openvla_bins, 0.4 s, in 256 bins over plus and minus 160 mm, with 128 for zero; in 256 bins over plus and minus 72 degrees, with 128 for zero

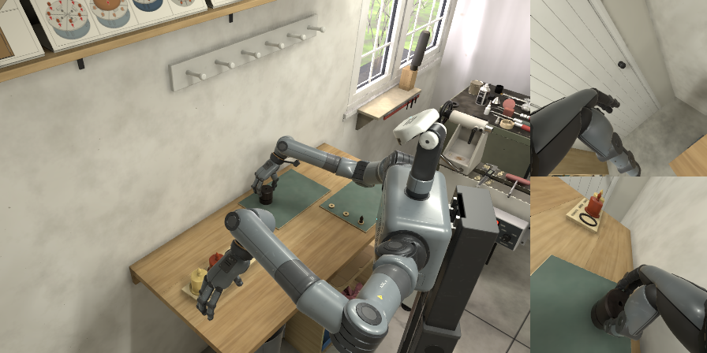R 4 59 1957, -2 79 61, -87 29 -40, 51, tips 18 13 123, 27 80 125, 6 80 124, -14 43 56. L -112 301 1160, -2 80 61, 74 -40 54, 96, tips 17 13 122, 29 -106 123, 6 -107 125, -18 -107 121. Camera 2169, 2 -80 -60

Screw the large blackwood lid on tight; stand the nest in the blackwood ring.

128 127 128 128 116 120 96 128 128 128 128 128 128 128 128 128 128 128 128 128 128 128 128 128 128 255 128 128 128 128 128 128 128 128 128 128 128 128
